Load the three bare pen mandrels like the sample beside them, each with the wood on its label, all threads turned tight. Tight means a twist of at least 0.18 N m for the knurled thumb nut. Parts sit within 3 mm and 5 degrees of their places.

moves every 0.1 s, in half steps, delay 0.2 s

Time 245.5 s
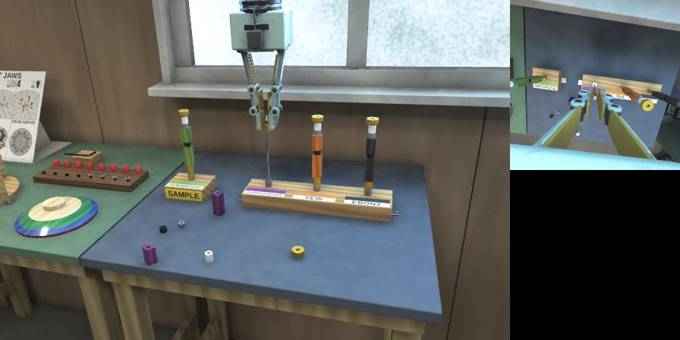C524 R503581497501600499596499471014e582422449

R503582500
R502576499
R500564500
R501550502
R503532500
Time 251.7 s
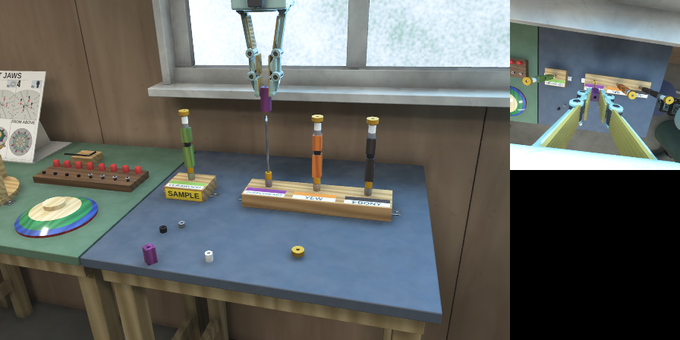C524 R503558498499600500596501471019e590414444

R500520500
R500524500
R500524500
R500540500
R500560500
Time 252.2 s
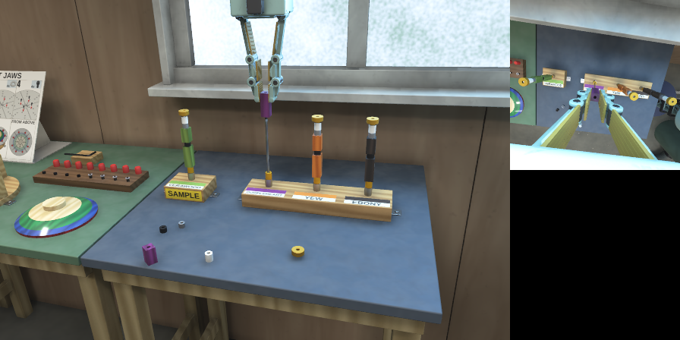C524 R503562498500600500596500471019e589415445

R501576502
R501584502
R500586500
R502582499
R502568499
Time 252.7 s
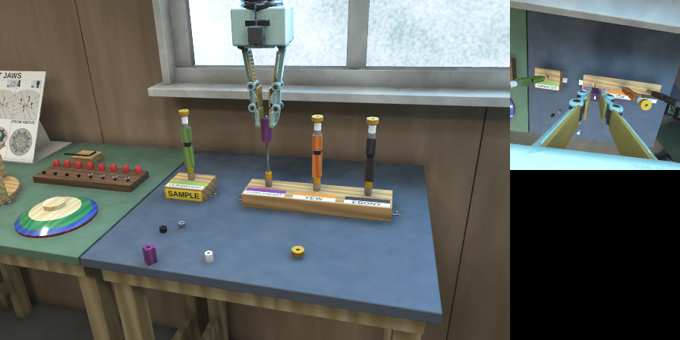C524 R503579498500600499596500471019e582422449

R502550499
R500534500
R500522500500500500514
hold
R500504500
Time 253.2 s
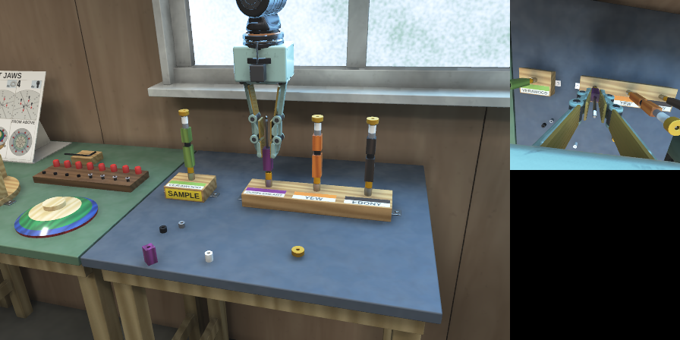C524 R503596498500600500596500471019e576430453

hold
hold
hold
hold
hold
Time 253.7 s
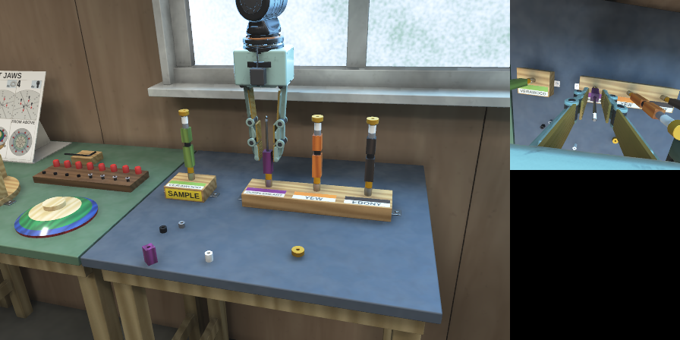C524 R503597498500600500596500471033e575431454

R493498479
R486496455
R473494429
R458496418502500499496
R433504428500502500500
R411514449500504500500
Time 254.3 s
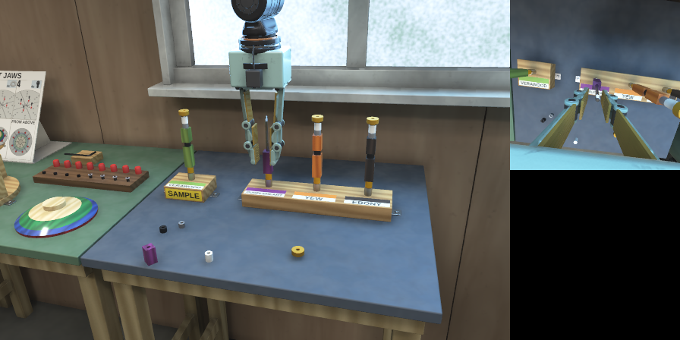C524 R500597489500600500596500471033e573429448

R401520465498504501500
R397522466498504501500
R396522469498506501500
R396524469500506503500
R398524470499506506500
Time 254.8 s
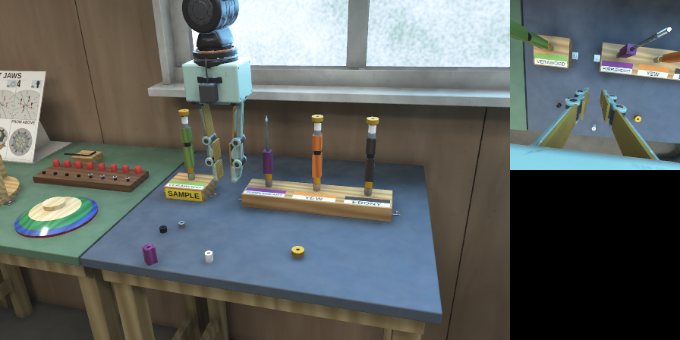C524 R477600474501600501595499467029e559440439

R402522472499504506500
R414520475499504506500
R431516479501504504500
R453510487
R468508493499502506500
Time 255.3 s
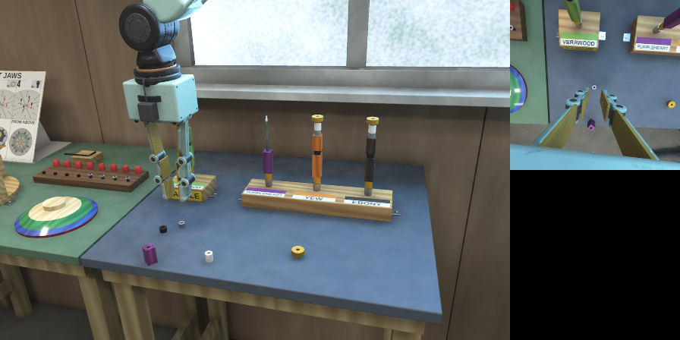C524 R450606466502600500593498462029e544459434

R486502499
hold
hold
hold
hold
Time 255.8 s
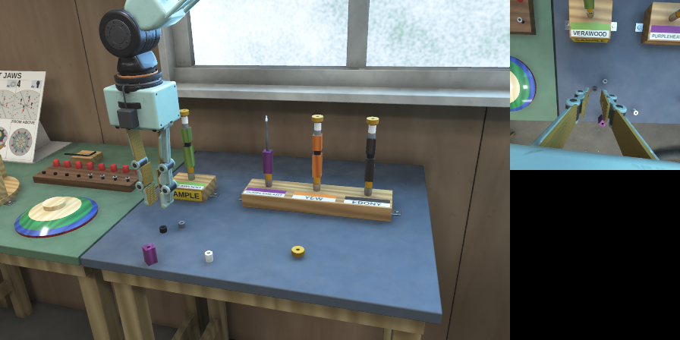C524 R442607464501600500592499461029e540464433

R498516501
R498532501
R498550501
R500554500
R500548500
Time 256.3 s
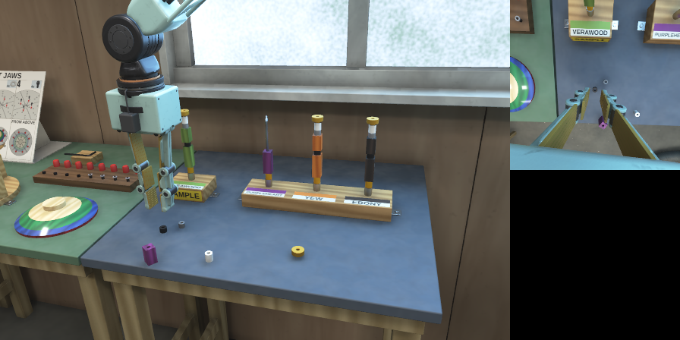C524 R442611464500600500592500461029e539466434

R500540500
R500526500
R500516500501500502480
R500508500
R500506500
